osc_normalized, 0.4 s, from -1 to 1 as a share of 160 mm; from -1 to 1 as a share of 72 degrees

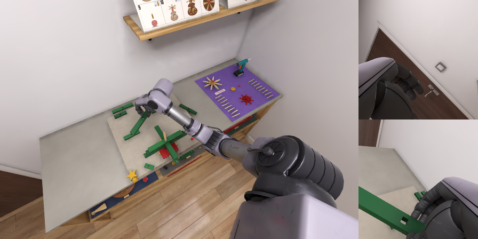R 565 -340 272, 0 15 -99, 100 8 2, 20, tips 15 28 124, 22 63 125, 5 63 125, -12 43 56, -28 41 51. L 478 295 345, 69 8 -72, -73 12 -67, 42, tips 15 -18 124, 23 -76 125, 5 -75 125, -13 -76 122, -34 -76 109. Base. Head -60 58. Camera 194 -60 894, 27 -46 -84, -87 -50 0

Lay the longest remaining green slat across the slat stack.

[-0.435, -0.150, 0.271, 0.007, 0.001, 0.140, 0.89, 0.000, 0.000, 0.000, 0.000, 0.000, 0.000, 0.000, 0.000, 0.000, 0.000, 0.000, 0.000, 0.000, 0.000, 0.000, 0.000, 0.000, 0.000, 0.000, 0.000, 0.000, 0.12, 0.000, 0.000, 0.000, 0.000, 0.000, 0.000, 0.000, 0.000, 0.000, 0.000, 0.000, 0.000, 0.000, 0.000, 0.000, 0.000, 0.000, 0.000, 0.000, 0.000]
